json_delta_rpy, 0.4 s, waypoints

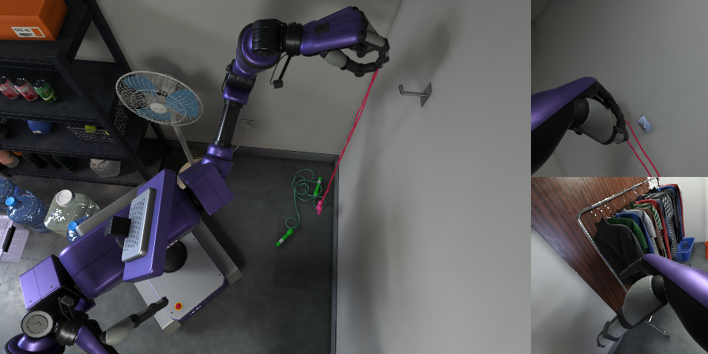R 530 -46 1234, 30 84 -46, 94 -35 -3, 168, tips 26 -19 216, 37 182 218, 7 183 219, -22 184 213, -49 181 180. L 356 887 1579, 57 59 -58, -40 -41 -82, 0, tips 30 -71 197, 33 -91 199, 11 -79 110, -18 -76 98, -39 -73 89. Camera 701 188 2328, -33 26 -91, 63 78 0

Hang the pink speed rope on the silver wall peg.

{"right": {"position": {"x": 0.0, "y": -0.1, "z": 0.0}, "thumb": {"thumb_x": -0.1, "thumb_y": 0.1, "thumb_z": 0.0}, "index": {"index_x": 0.1, "index_y": 0.0, "index_z": 0.0}, "middle": {"middle_x": -0.1, "middle_y": 0.0, "middle_z": 0.0}, "ring": {"ring_x": -0.1, "ring_y": 0.0, "ring_z": 0.0}}, "left": {"position": {"x": 0.0, "y": -0.1, "z": 0.3}, "thumb": {"thumb_x": 1.1, "thumb_y": -21.9, "thumb_z": -11.0}, "index": {"index_x": 3.2, "index_y": 21.2, "index_z": -13.0}, "middle": {"middle_x": 0.0, "middle_y": 0.7, "middle_z": 0.1}, "ring": {"ring_x": -0.4, "ring_y": -0.6, "ring_z": -0.4}, "little": {"little_x": 1.0, "little_y": 0.4, "little_z": 0.2}}}
